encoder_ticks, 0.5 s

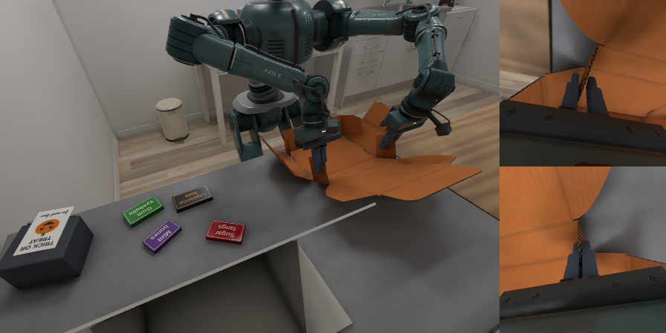R joints 107 33 -120 104 81 -60 74, 508 -136 62, 32 1 -95, 1 -100 -1, 2. L joints 98 17 -113 67 118 -86 43, 504 106 61, -29 -1 -96, -2 -100 1, 13. Torso joints 378. Base. Camera 903 -503 489, -72 30 -63, 42 91 -5
3264,2426,687,3236,2965,1362,2887,2,3161,2246,763,2813,3387,1072,2538,13,378,0,0,2048

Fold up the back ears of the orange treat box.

3283,2428,635,3377,2702,1344,3138,0,3131,2205,771,2728,3448,968,2528,0,377,0,0,2048
